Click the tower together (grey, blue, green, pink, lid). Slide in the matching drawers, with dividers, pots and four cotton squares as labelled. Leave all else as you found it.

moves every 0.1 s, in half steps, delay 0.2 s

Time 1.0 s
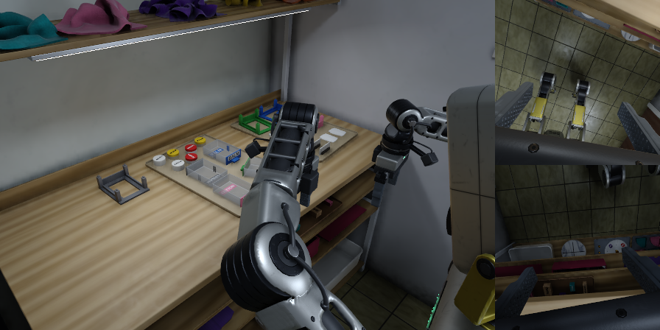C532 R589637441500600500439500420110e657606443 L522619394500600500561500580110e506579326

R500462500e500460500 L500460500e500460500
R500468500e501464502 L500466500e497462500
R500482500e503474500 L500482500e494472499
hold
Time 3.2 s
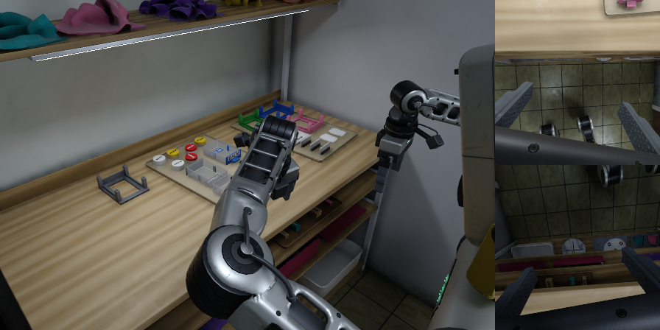C532 R589629441500600500439500421110e658596443 L507628412490593535590493542110e493585323

L475536547535556539500e470566482
L483530542536558543500e472568474
L491522536537560549500e476566473
L498514528538560557500e479568471
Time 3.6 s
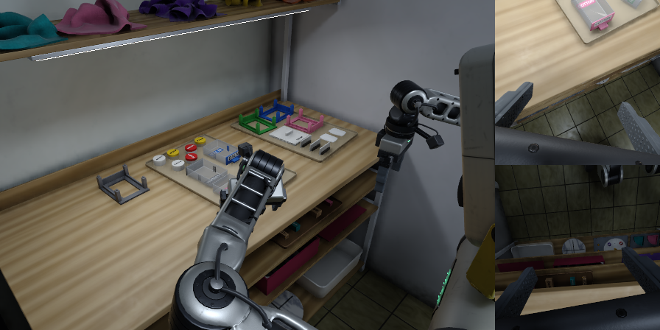C532 R589629441500600500439500421110e658596443 L501636422488578561599513503110e487598319

L507504520538560564500e482564464
L514496512538558571500e485562464
Re498500501 L520488503539554575500e489560464
L525480494538550581500e492554461
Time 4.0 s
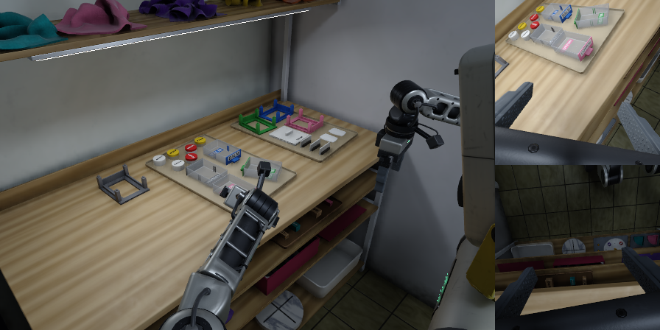C532 R589629441500600500439500421110e657596443 L501639428492553584577557472110e483612312

L531474485540546587500e496554459
L535472477539542590500e498550460
L540470469540538594500e500544458
L545470463539532597500e502544457
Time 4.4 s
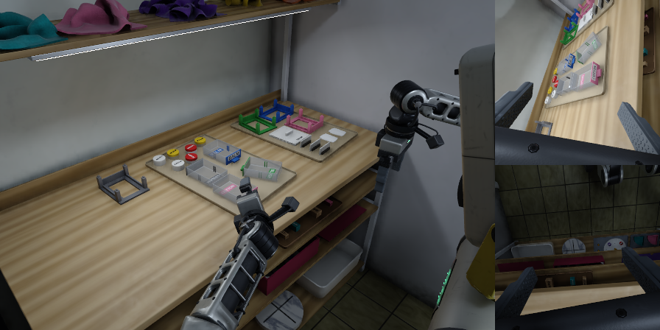C532 R589629441500600500439500421110e657596443 L507635426502524597517595476110e482623303

L550474457541528599500
L553480453541526599500
L556486448539524597500
L558492444541522596500
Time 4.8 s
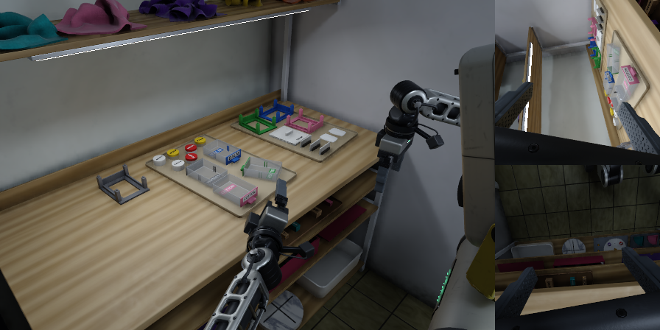C532 R589629441500600500439500421110e657596443 L517629417517502599446584508110e483631295

L558500444541520596500
L558508444540516594500
L556514443539516590500
L553520443537514587500
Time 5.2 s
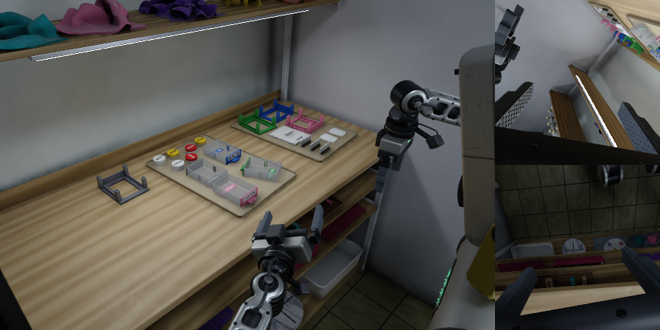C532 R589629441500600500439500421110e657596443 L530628405535491593409522536110e485637286

L548524446537514584500
L546526450535514581500
L541532454532512576500
L535532456530510570500
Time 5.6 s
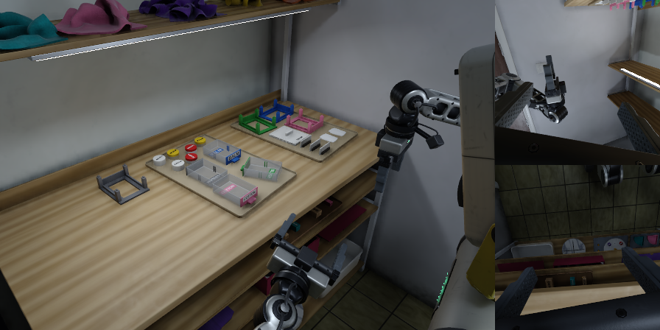C532 R589629441500600500439500421110e657596443 L539632395548493587418461542110e487641280

L528532460527510566500
L525530465526510560500
L521530471521510554500
L515528472519510548500e511508480
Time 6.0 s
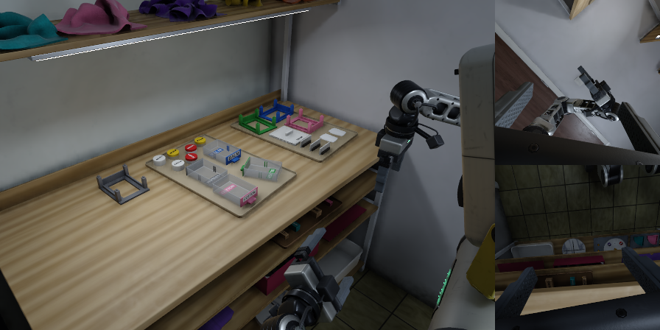C532 R589629441500600500439500421110e657596443 L548639384557503582460414531110e490643272

L513524476516508543500e512510482
L509522481514506537500
L507516485511506529500
L505514489508506521500
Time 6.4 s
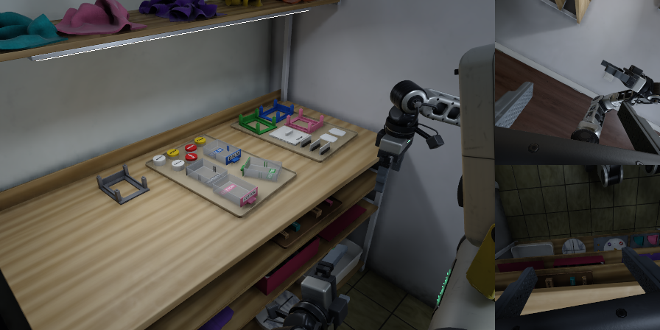C532 R589629441500600500439500421110e657596443 L551645379559513579494402520110e492644268

L504510492506504515500
L501506494504502509500
L500502497
hold
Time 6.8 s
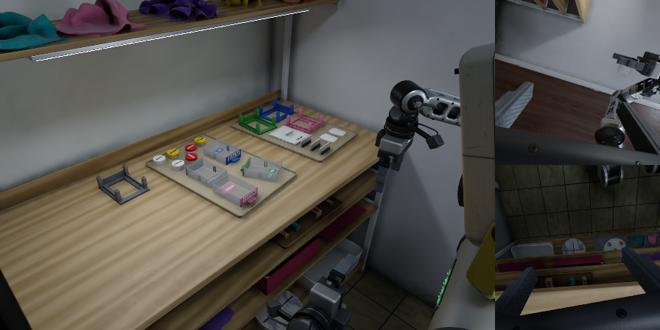C532 R589629441500600500439500421110e657596443 L552648376560517578510401514110e492644267

hold
Le503506500
Le513524498
Le525544497
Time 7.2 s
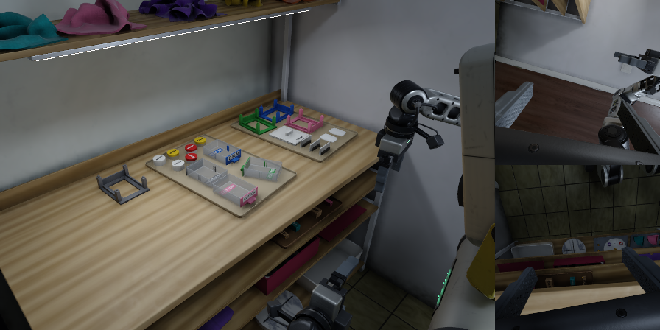C532 R589629441500600500439500421110e657596443 L552648376560517578511401513110e492644266

Le533552499
Le539556499
Le543558502
Le548558505
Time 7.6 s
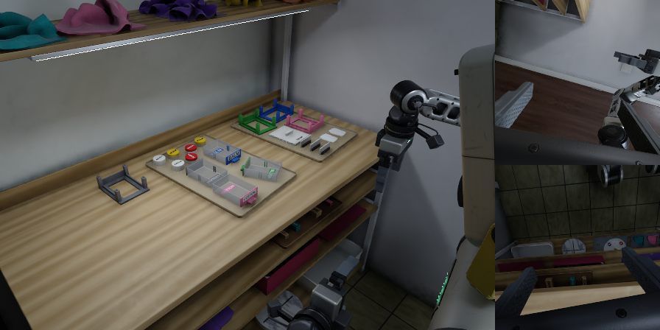C532 R589629441500600500439500421110e657596443 L552648376560517578511401514110e499655266

Le553558509
Le558560513
Le563560519
Le566558524
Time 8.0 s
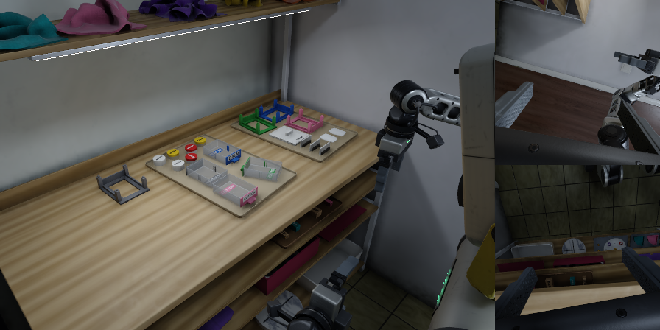C532 R589629441500600500439500421110e657596443 L552648376560517578511401514110e510667268

Le572554530
Le576550534
Le578544541
Le569534539
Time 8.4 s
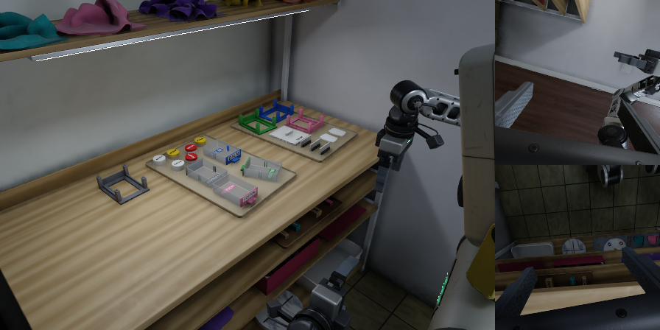C532 R589629441500600500439500421110e657596443 L552648376560517578511401513110e525679274

hold
hold
hold
R500502507499510498500
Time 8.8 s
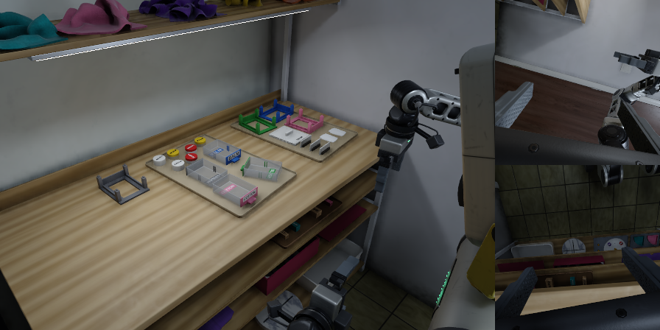C532 R589629441500600500439500421110e657596443 L552648376560517578511401514110e534683279

R501504519498524497500
R501510533494546495500e491514509
R504514547491564494500
R503518557488578494500
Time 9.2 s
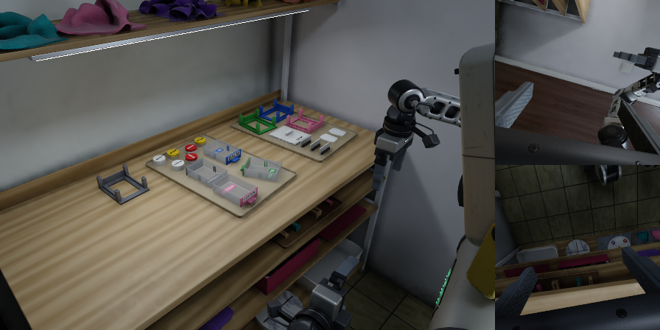C532 R589630445502600498426500433110e656597444 L552648376560517578511401514110e534683279

R502518562488584494500
R501518563487586495500
R498518563486586498500
R498518563486588500500
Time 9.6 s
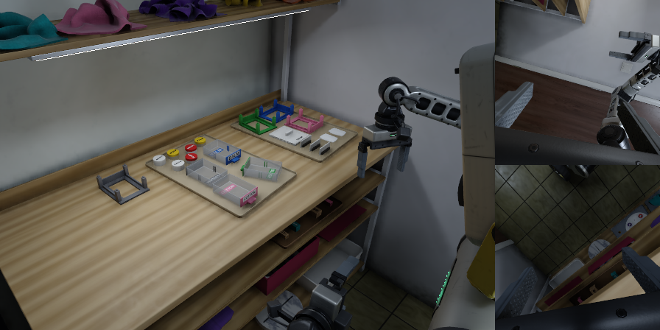C532 R590633458502599486401500487110e655599445 L552648376560517578511401514110e534683278

R496518564486588505500
R497518566487586506500
R496518567489586508500
R494518568490588510500
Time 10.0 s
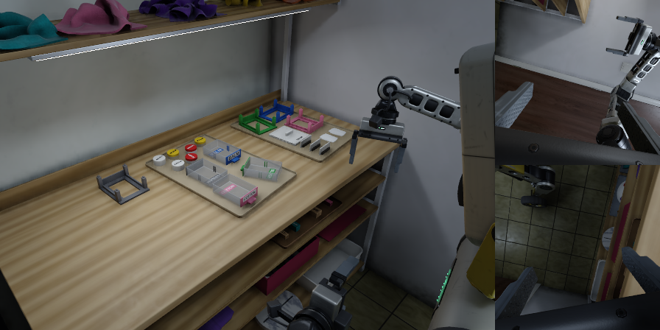C532 R589637472487597478414500550110e655601446 L552648376560517578511401514110e534683278

R494518571491588511500
R495518572494586512500
R495516572495586513500
R496516574499588516500
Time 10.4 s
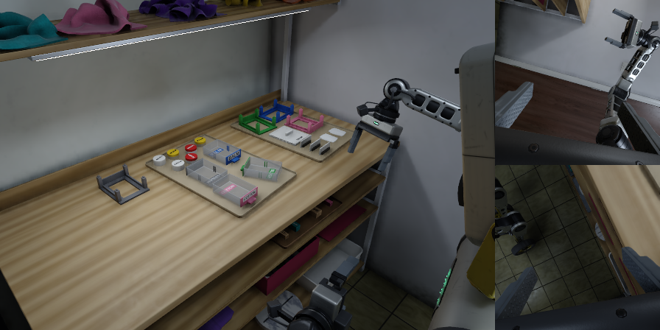C532 R588641487468594486462501592110e657604446 L552648376560517578511401514110e534683278

R497518576502588516500
R500516576503588515500
R501516578505588514460
R504516578508588514460
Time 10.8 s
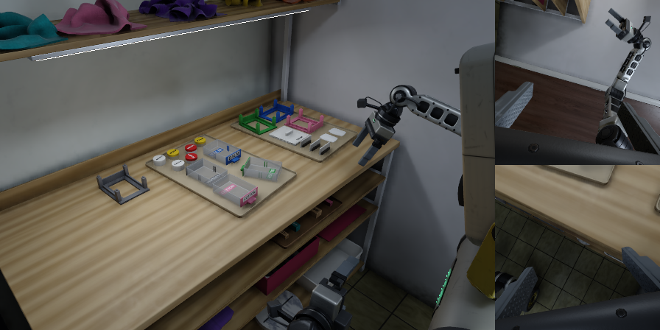C532 R587645503456589512526500596110e660608444 L552648376560517578511401514110e534683278

R507518579509586513460
R508516577513586511469
R510516576513588508500
R509516575515588507500
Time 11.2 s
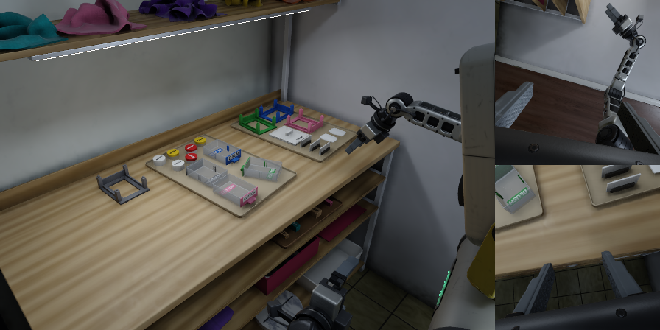C532 R589649520466584544579500561040e658608445 L552648376560517578511401514110e534683278

R510516574515588504500
R514516571516588501500
R516514567514584500500e389494530
R514512554513572498500
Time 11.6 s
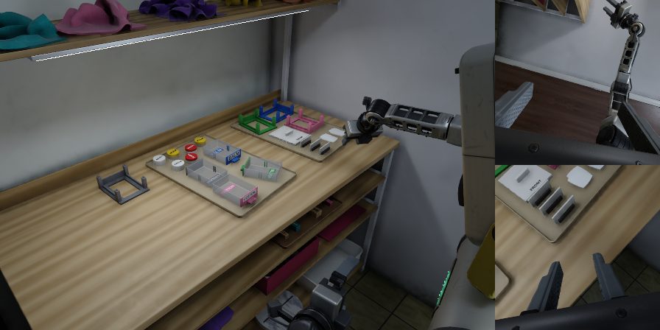C532 R591652536499577564600500501040e643603451 L552648376560517578511401514110e534683278

R511512536509554496500
R507504520505532497500
R501502509502514499500
hold
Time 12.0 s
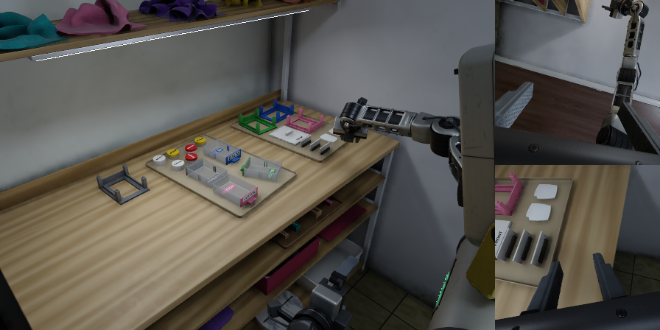C532 R594654545527572564592500461040e624605454 L552648376560517578511401514110e534683279

hold
hold
B501500502
B504500508
B509500518
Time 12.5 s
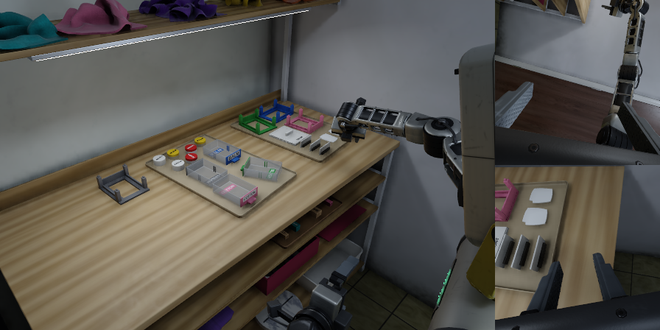C532 R594654545528572563592500460040e622605454 L552648376560517578511401514110e534683279

B514500528
R494500499 B518501537
B522501545
L499500498 B525501553
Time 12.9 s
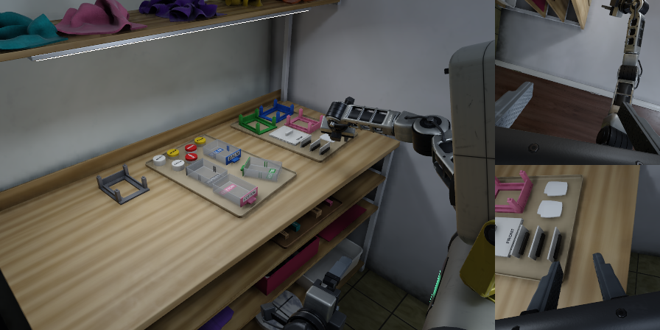C532 R581654547525572565593500464040e614605457 L547648376556517581510401514110e534683278

B529501560
B532502566
R497500500 B535503571
L499500498500498500500 B537503575
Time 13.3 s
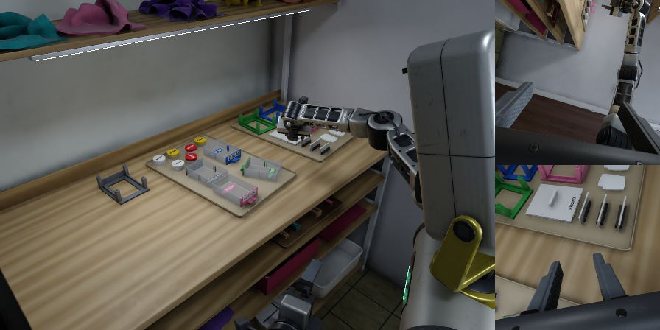C532 R531654547513572568598500482040e575605465 L529648372541517590507402516110e533683273

R497500500 B538503578
B539503581
B539503582
B540503582
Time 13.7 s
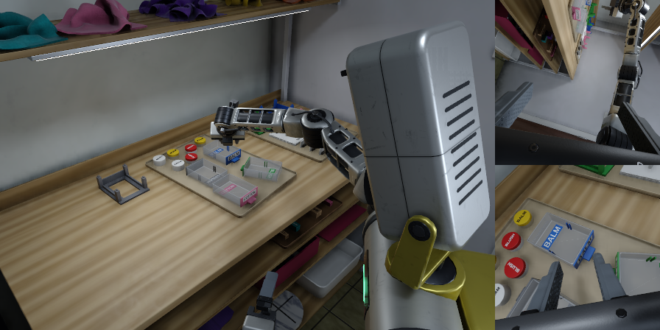C532 R477654536499572569600500501040e541605465 L509648365521517596504402517110e534683268

B539503580
B538502578
L500500500 B536502575
B534502570
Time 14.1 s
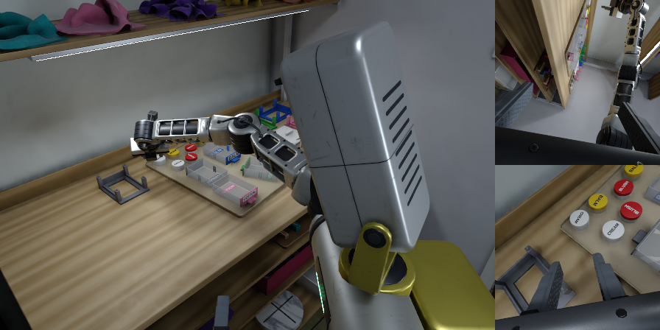C532 R408655505481572566596500528040e484605451 L486648349494517598499402517110e536683262

B531502564
B528502558
B524502550
R503498500 B520501542
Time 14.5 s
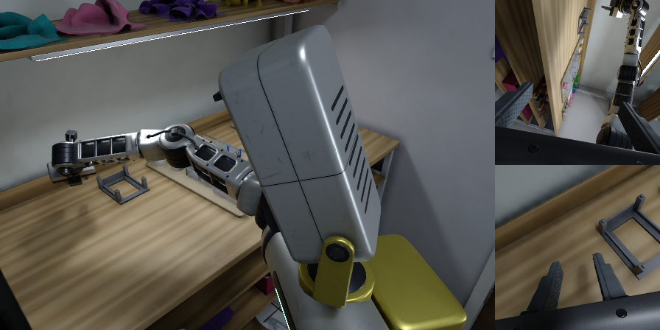C532 R364655470467572561588500547040e450605434 L472648333474517595496402517110e539683258

R504498502 L501500502 B516500534
R502500503 B512500525
R500500503 B508500516
R502500503 L501500502500502500500
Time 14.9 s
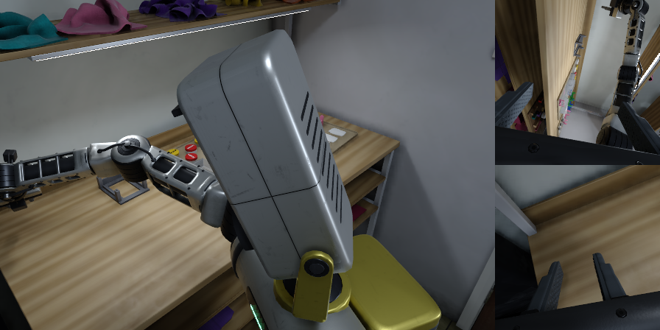C532 R342654445460572557582500558040e434605422 L466648322463517591494402516110e540683256

B496500506
B488500514
B480499526
R499498496 B473499537
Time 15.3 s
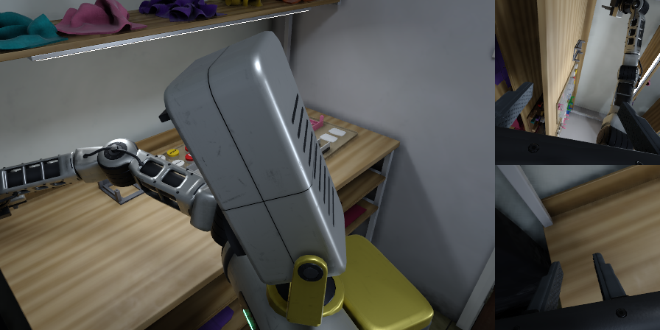C532 R339655440459572556580500560040e433605420 L466648321461517591493402516110e543683257

L500500500 B466499546
R500498497 B459498555
L502498499 B454497563
R500498500 B449497569
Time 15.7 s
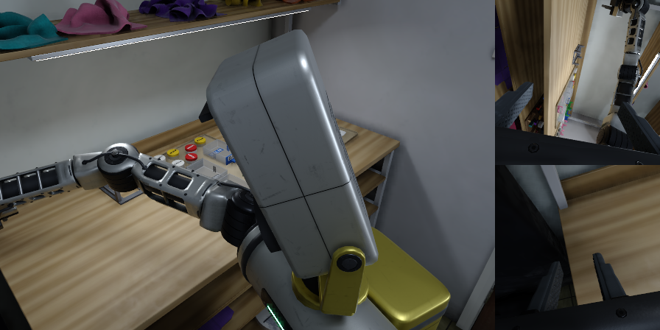C532 R340655422452572550572500569040e435605412 L479648318451517586491401515110e566683266

R499500498 L500500500500498500500 B445497574
B442496577
R500500500 B441495580
B440495580
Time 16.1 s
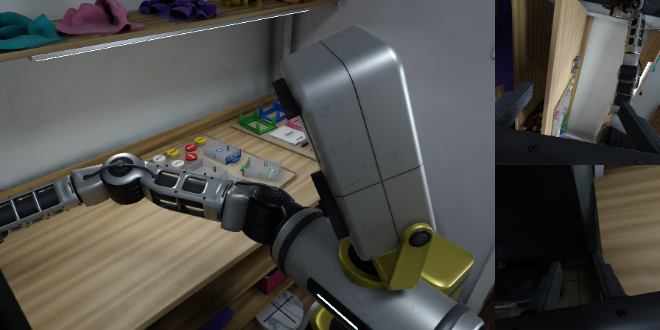C532 R346654391443572539556500583040e442605401 L505648319434517573488401513110e602683287

L500500500 B441496580
B443496577
B446496573
B449496568
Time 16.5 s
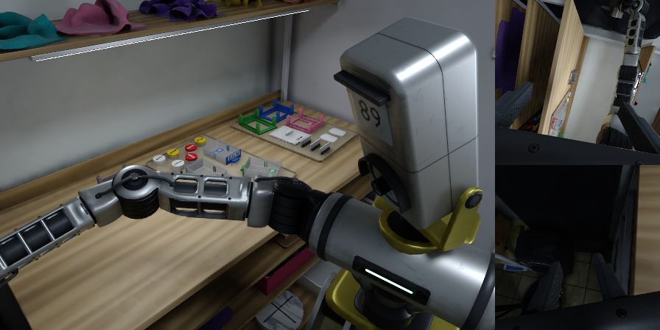C532 R361654358435572524535500594040e451605391 L532648326418517555486401510110e634683318

B454497562
B460498554
R498502501 B467499545
B474499536
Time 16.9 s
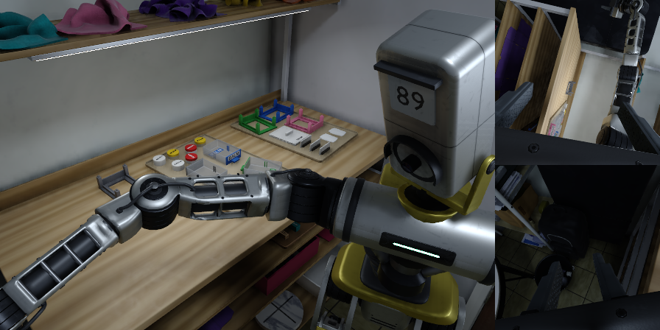C532 R379654335432572511516500599040e460605385 L553648337409517537484401507110e653683348

R498500501 L497500500 B481500525
R498500501 B489500514
R498500504 L497500500500502500500 B496500503
B496500491
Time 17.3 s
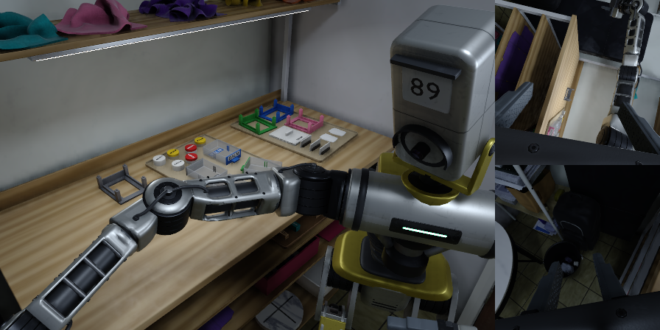C532 R389654325431572504506500600040e464605383 L562648344406517528484401505110e660683361

B489500478
R500500503 B481501465
R499500506 B475501453
R500500503 B470501443
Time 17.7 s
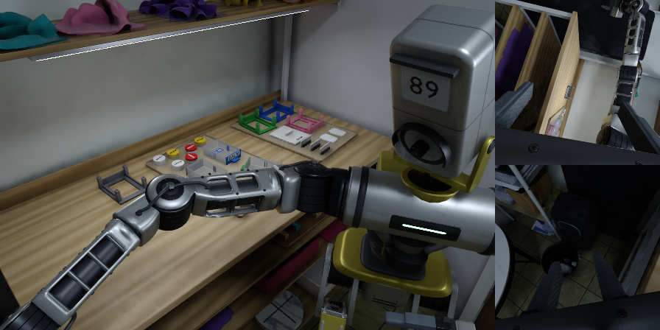C532 R387654336431572507510500599040e465605395 L560648348407517533484401506110e658683361

R500498503 B466502435
L500500503 B462503429
R501498502500502500500 B460503425
B460503423
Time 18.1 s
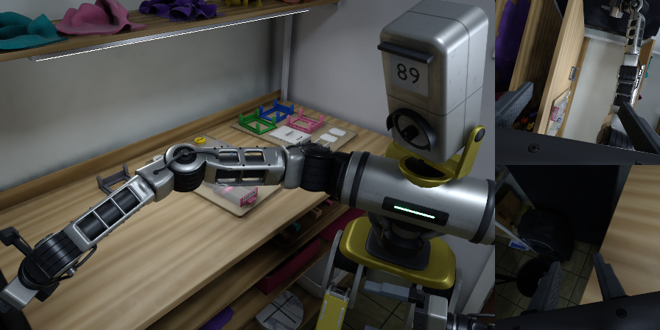C532 R382655386434572519528500596040e470605432 L555648367414517549485402509110e654683362

B461503424
R500500500 B462502427
B464502432
B468502439
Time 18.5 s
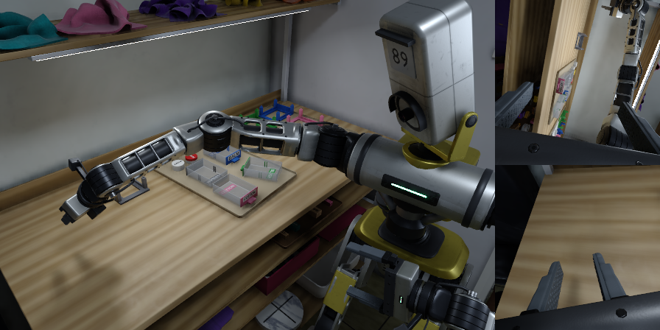C532 R391654450440572534549500587040e487605474 L555648392428517567487401512110e650683365

R500500497 B473502448
R499500496 L500500497 B479501459
R499500496 B485500471
R499500496 B492500484
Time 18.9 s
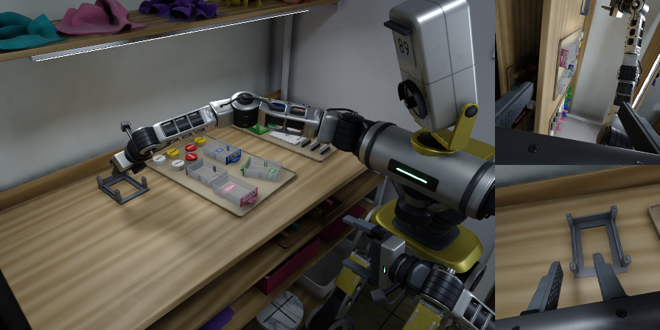C532 R407654496447572544564500577040e504605501 L558648410440517578490401514110e647683367

R498500494501498502500
hold
R499500498500500500500
L500500500
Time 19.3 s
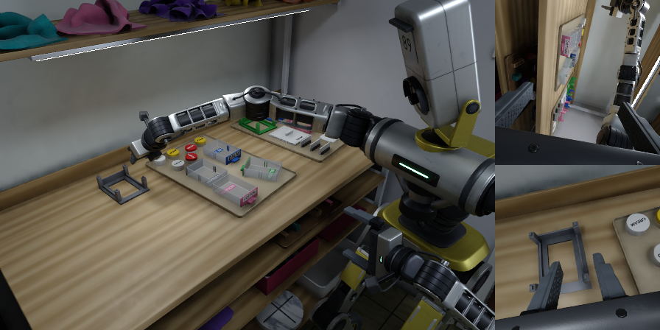C532 R412654506448572546566500575040e507605506 L559648414444517581490401514110e647683367

hold
hold
R501520502
R503542505
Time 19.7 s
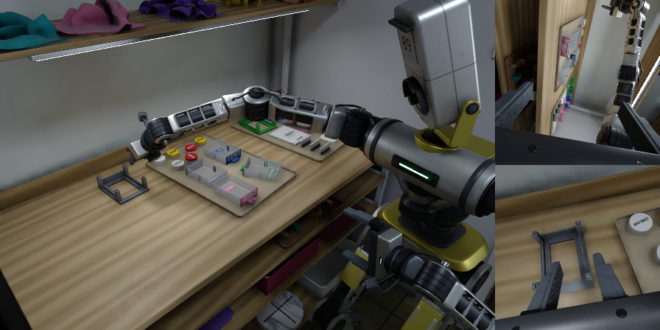C532 R411654506448572546566500575040e507605505 L559648414444517581490401514110e647683367

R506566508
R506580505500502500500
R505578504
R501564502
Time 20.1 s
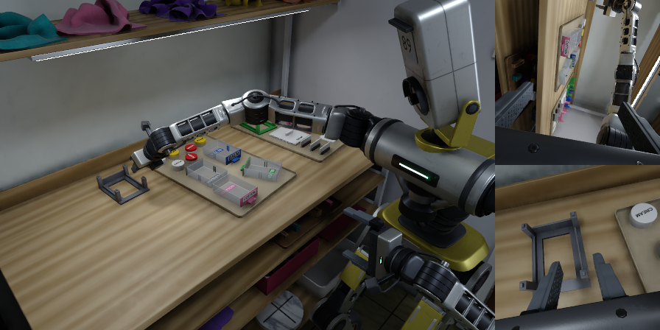C532 R412667507448572546567500575040e506610505 L559648414444517581490401514110e647683367

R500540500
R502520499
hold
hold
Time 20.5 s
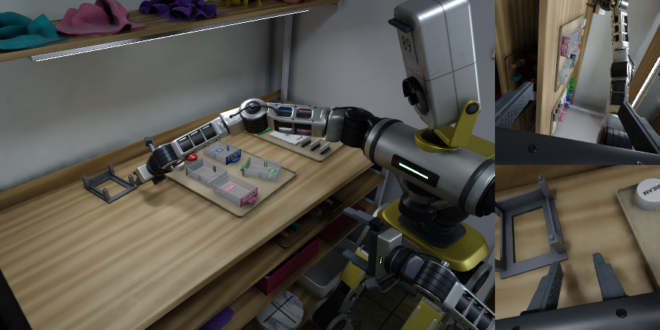C532 R413677507448572547567500574040e506614503 L559648414444517581490402514110e647683367

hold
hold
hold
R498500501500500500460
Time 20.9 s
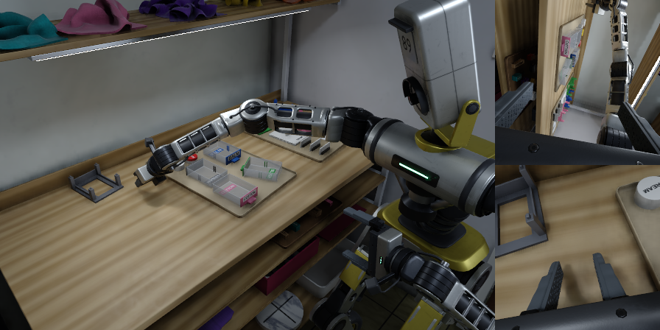C532 R413677507448572546567500574040e506614503 L559648414444517581490401514110e647683367

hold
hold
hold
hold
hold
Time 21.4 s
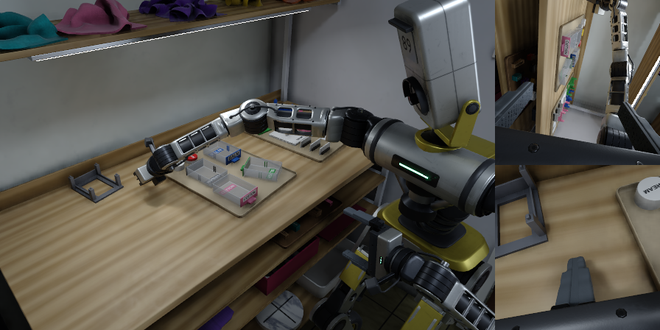C532 R413677507448572546567500574000e506614503 L559648414444517581490401514110e647683367

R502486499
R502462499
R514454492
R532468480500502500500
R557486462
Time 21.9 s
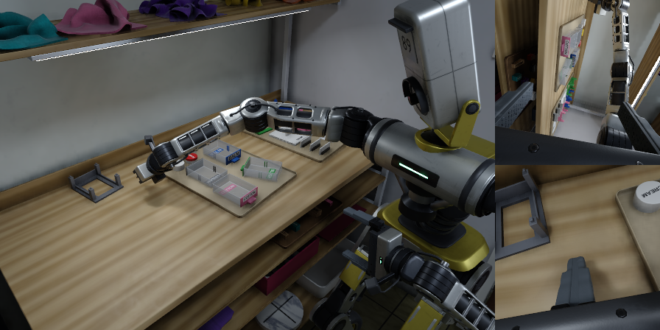C532 R413673507448572546567500574000e506613505 L559648414444517581490401514110e647683367

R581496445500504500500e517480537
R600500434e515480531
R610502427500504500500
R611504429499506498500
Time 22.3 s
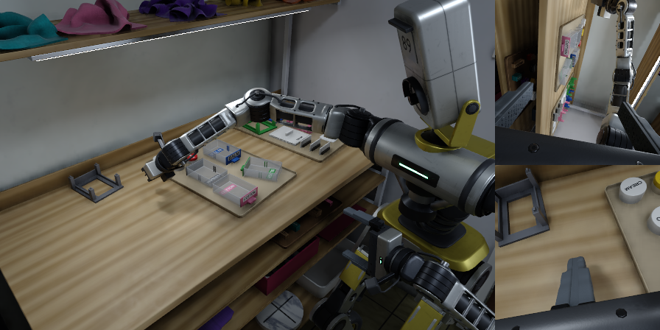C532 R427669497449572547568500573000e510607514 L559648414444517581490401514110e647683367

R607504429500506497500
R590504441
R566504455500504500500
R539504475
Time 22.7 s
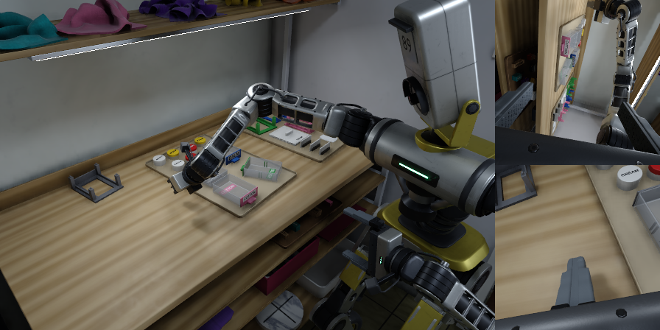C532 R450669482450572549570500571000e510606515 L559648414444517581490401514110e647683367

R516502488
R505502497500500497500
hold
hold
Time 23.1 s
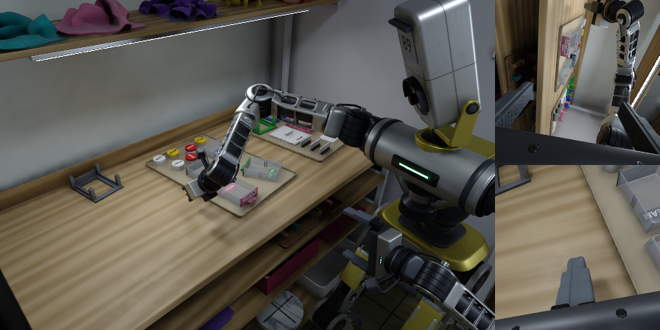C532 R457669477451572549571501570000e510606513 L559648414444517581490401514110e647683367

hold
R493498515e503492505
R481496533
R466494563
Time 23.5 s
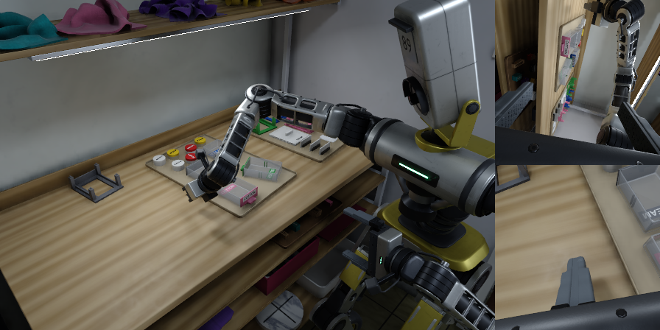C532 R456669478451572550571500570000e510605514 L559648414444517581490401514110e647683367

R455492588500498500540
R445490605500496500500
R439488614
R437488618500498500500
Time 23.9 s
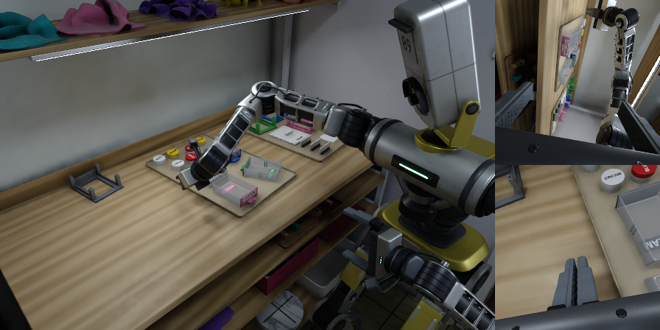C532 R447668496451572549570500571034e516607524 L559648414444517581490401514110e647683367

R437486618
R440486619501496502500
R440488619
R438488617
